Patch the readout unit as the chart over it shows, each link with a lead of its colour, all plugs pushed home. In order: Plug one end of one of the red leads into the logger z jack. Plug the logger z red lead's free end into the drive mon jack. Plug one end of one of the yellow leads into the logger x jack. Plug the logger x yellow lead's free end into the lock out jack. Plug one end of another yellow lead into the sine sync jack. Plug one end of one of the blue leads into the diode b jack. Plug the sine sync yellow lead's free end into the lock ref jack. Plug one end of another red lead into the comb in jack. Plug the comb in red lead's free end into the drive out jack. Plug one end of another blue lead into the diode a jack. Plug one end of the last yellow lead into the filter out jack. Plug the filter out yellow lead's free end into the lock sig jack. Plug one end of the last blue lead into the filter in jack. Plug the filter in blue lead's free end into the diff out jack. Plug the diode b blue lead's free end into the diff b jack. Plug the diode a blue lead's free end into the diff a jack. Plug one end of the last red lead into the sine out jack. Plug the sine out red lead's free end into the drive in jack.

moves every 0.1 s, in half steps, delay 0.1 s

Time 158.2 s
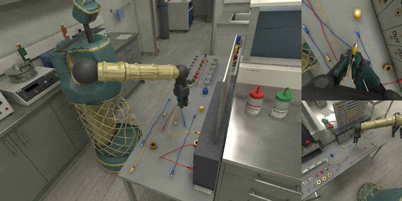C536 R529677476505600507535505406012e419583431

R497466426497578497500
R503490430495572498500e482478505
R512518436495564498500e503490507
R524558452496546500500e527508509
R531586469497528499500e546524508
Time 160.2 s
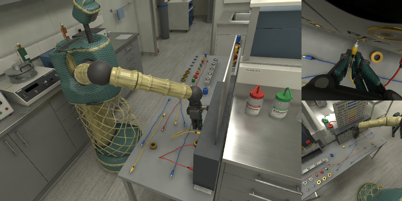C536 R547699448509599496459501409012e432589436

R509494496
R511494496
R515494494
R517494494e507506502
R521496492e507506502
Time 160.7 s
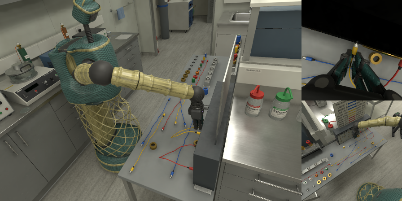C536 R548699448508600497459501409012e434590437

Re505502502
hold
hold
hold
R504496499
R498496501
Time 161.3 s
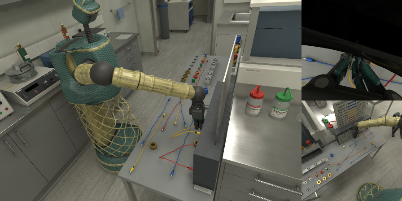C536 R549699448508600497459501409012e435591437

R496496501
hold
hold
R499496503498500501511
hold
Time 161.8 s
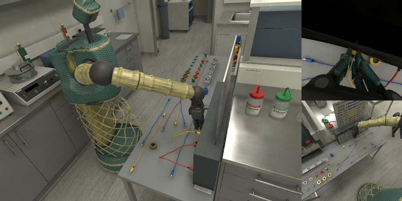C536 R549699448509600496459500409012e434590437

R501496502
R500492500
R496468501e485490495
R491438505e474476495
R486414508e469466497
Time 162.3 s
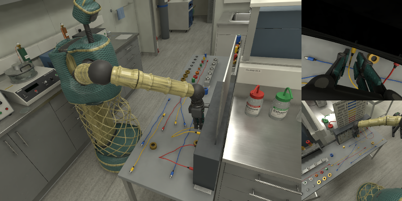C536 R548694448509600496459500409023e433589437

R485402510
R478402510
R467410515500502500500
R442436529500506500500e443462490
R422462543501516502523e437466488
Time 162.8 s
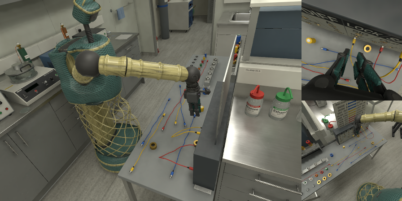C536 R542670451510599495458500409023e423577437

R426488552503538503500e453462501
R444502554503560503500e477456519
R461510554504572505500e499458530
R468512551504576505500e510460537
R470518546504578505500e514462537
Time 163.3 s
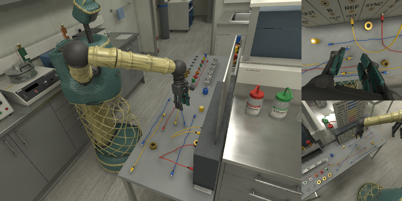C536 R526668464505600494421500439046e413566439

R472524545505576502500e515464539
R476532543504568500500e517472534
R478540538503558501500e520480529
R483538528503542501500e519490521
R488536520503530501500
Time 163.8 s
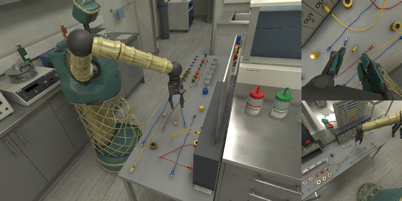C536 R519676475501600495400500497046e417558449

R486550520503530501500
R488564524502532499500e532504518
R492562518502522499500
R495552508500510500500
R498528501500502500500
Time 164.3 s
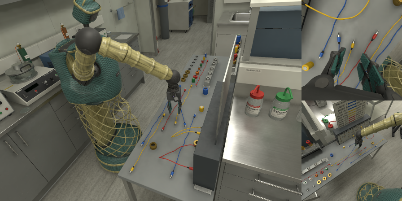C536 R516691480499600496402500521046e425558453

hold
hold
hold
hold
hold
R502522499500500500477
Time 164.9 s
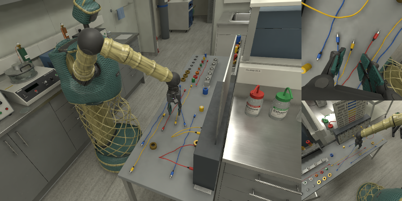C536 R516693480499600496402500521046e427559454

R506546498e525524497
R506558498e531530497
R504558499e532528499
R500548500
R501538502
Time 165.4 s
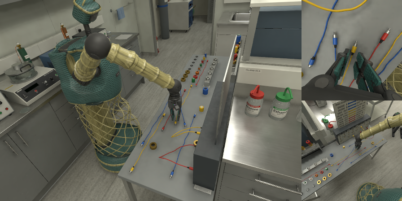C536 R517706479499600496402500521023e433564453

R501526502
R500518500500500500477
hold
R500504500
hold
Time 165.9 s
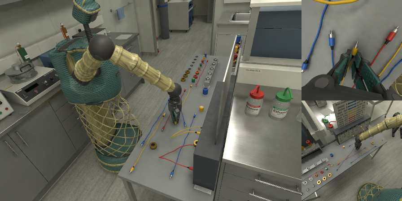C536 R517711479499600497402500521012e437567454

R500498500
R499474496500498500500e482492492
R496446491500494500500e463480486
R493420488500492500500e449470485
R492408486500490500500e440466484
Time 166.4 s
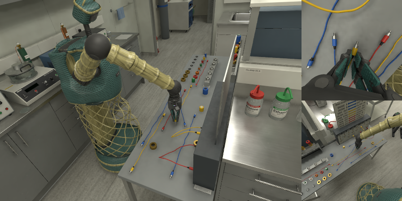C536 R516704478499600496402500518012e433565453

R492406479498490501500e438470483
R490410468498488501500e434476478
R480426443498482501500e429490465
R470448417498476501500e424506452
R465472398498474501500e425522443
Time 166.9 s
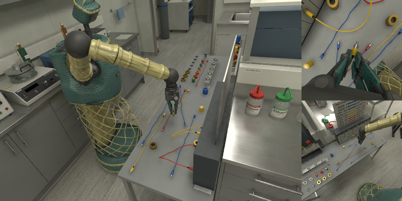C536 R512680467500600495400501505012e415558447

R463488388498474501500e427532442
R462496384498472501500e427536444
R460496385498472501500e429538450
R461496387497474499500e433540453
R462496384496474500500e434542457
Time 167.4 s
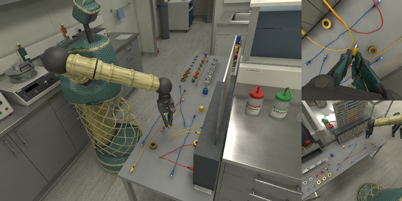C536 R502677437502600496402501479012e394567431

R462496384496472501500e438542462
R463496386496472501500e442542466
R467494391496470500500e448542471
R474490405497466499500e458538475
R499486447497462499500e484522487
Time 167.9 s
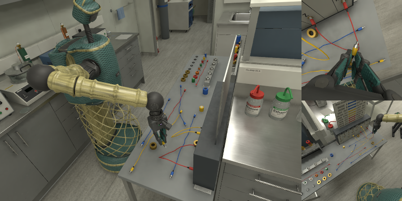C536 R492676406503600495411501454012e376579421

R525480497496458500500e513504499
R549478550496462500500e537484512
R564476589497468499500e552476519
R569474607497470497500e559472525
R569476608497472497500e559476525
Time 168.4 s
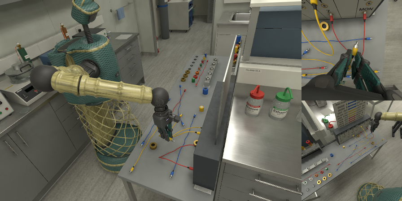C536 R502671413506600495432500426012e381579422

R571484606499472498500e564484522
R573498594501474497500e568492521
R571524567501476497500e571506518
R565550535501478497500e571520513
R555572505501484497500e563534504
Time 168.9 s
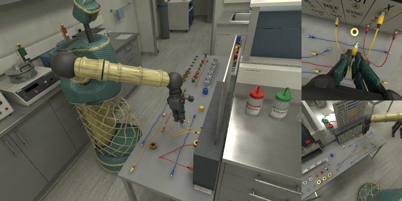C536 R521672438508600495453499412012e401574429

R548574490501490497500e553540499
R539556485
R531536486
R515516490499500498500
R505506496
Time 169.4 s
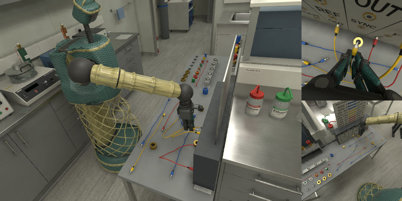C536 R532687435509600496459500409012e415582430

hold
hold
hold
R516498496
R529496493499500498500
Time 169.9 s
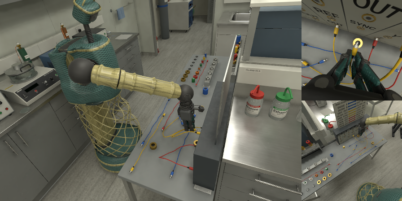C536 R533687435510599496459500409012e416582430

R533498492
R525500493
R517498494
R513496495e508508499
R509494496
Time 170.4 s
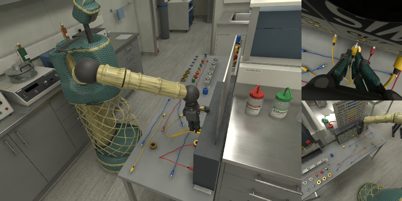C536 R540687432510599496459500409012e421583432

R509492496
R511492496
R513492495
R517494494
R517494494
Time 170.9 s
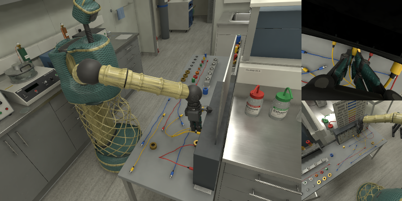C536 R542686432509600496459500409012e423585433

R513494495
hold
hold
R504496499
R498496501
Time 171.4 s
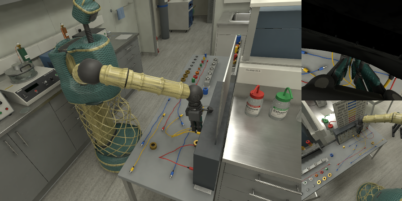C536 R542686431508600497459500409012e424585433

R496496501
hold
hold
R499496503499500498511
R501496502
hold
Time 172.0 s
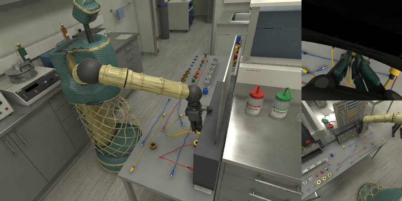C536 R542686431510599496459500409012e423584433

R498492501
R494470502
R488442507e477478500
R473422514e463470497
R459416522e449462496
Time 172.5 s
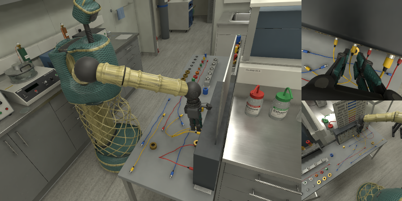C536 R541680432511599496459500409023e420581433

R438440539501506502500e438460494
R421468556501516504523e437460496
R437488571501532504500e464458512
R465494577501546504500e498456529
R488498564502542506500
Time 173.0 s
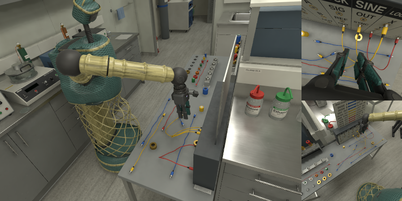C536 R525666443510599495448500415035e406571433

R497500548504532505500
R499504548503536503500
R500516562503548503500
R503544580505556502500e549478543
R503572587505558502500e560490544
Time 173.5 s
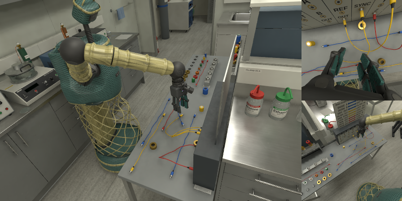C536 R524668459504600494419500442046e412561443

R501592568505548502500e564502540
R501596547504534500500e561514530
R500580528503520501500e544520513
R499556513
R499526503
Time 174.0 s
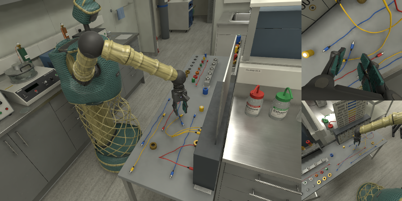C536 R524690475501600496403500477046e428562452

hold
R500498500
hold
R501504502502500499477
R503522501506498500500
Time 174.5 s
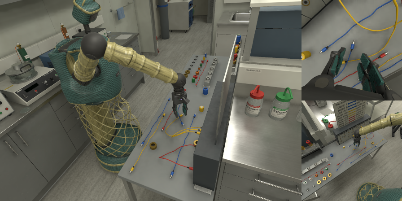C536 R524693476501600496403500477046e430564452

R503542501510498503500
R504556500510498503500e518548474
R504558500507498502500
R500550500504498500500
R498538501
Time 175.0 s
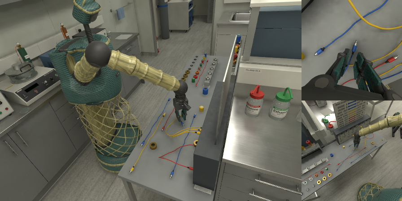C536 R525705476499600503403500476023e433573447

R499526503
R501518502500500500477
hold
hold
R500504500
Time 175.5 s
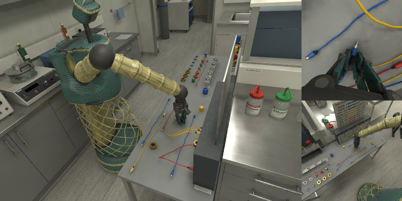C536 R525711476499600504403500475012e436576447

R500498500
R503476503500498500500e487494494
R505446507500494500500
R506418510497490499500
R512408519497484499500e476462509
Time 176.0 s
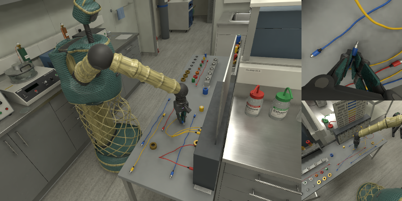C536 R525706476499600504404500473011e434574447

R526408533496472500500e489470515
R539414547493460498500e506476526
R550422562492448497500e521482533
R558426574492440495500e531486537
R565436576493436492500e538494537
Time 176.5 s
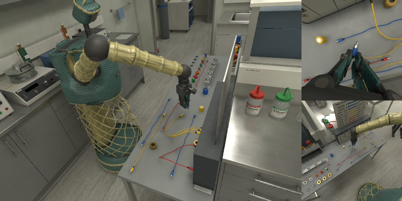C536 R534682486501600499417500445011e433566452

R570452572493436492500e541504536
R569490551495448493500e546522525
R565524529497462493500e550536517
R555558504500478494500e548546507
R546572487499490496500e542548503
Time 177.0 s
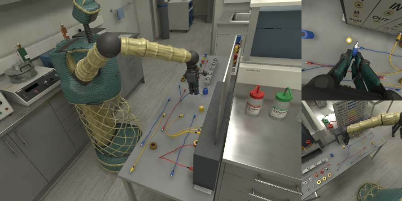C536 R552675502508600496455499411011e445569461

R536562482499496498500
R528538485
R515516490
hold
hold
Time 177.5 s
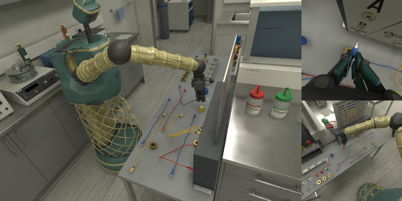C536 R561688499509600496459500409011e453578462

hold
R518500497
R534502493
R533502492
R524502491
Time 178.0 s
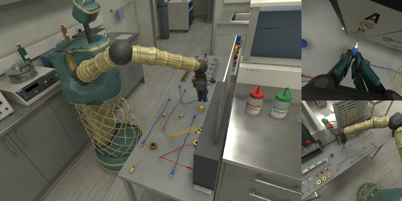C536 R565688498509599496459500409011e455580463

R516498492499500498500
R513496495
R511496496
R507496497
R506494498
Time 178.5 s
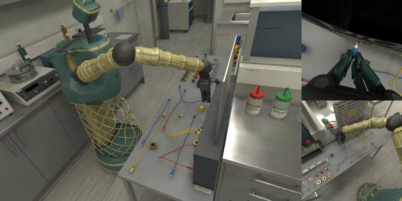C536 R569688496509599496459500409011e458582464

hold
R504496499
hold
R504496499
R509496496e500506496
R515496494
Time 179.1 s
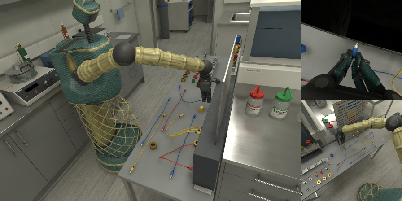C536 R570688496509600496459500409011e458582465

R516496492
R516496492
R514496492
hold
R514498492
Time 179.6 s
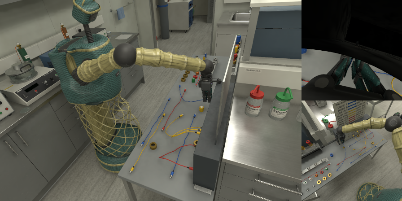C536 R571687495508600496459500409011e459584464

hold
R512498493
R505498496
R498500501
hold
R498498501
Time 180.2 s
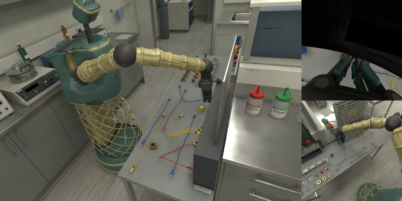C536 R571687495509600496459500409011e459583464

hold
hold
hold
R498498501500500500511
R500498500
hold
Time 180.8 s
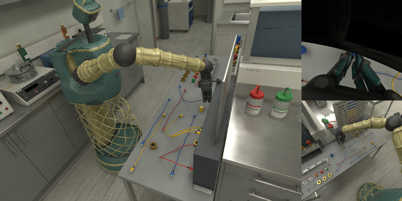C536 R571687495509599496459500409021e458583464

R500494500
R495468504
R488438507e477470496
R476418511e467458493
R463416516e459450492
